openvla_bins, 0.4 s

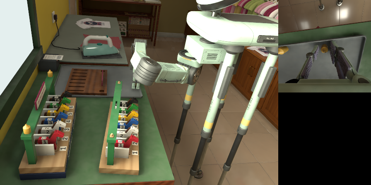R -20 -49 1387, -10 86 51, 1 51 -86, 35. Base. Camera 1524, 10 -86 -50

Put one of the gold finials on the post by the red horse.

128 128 128 128 128 128 21 128 128 128
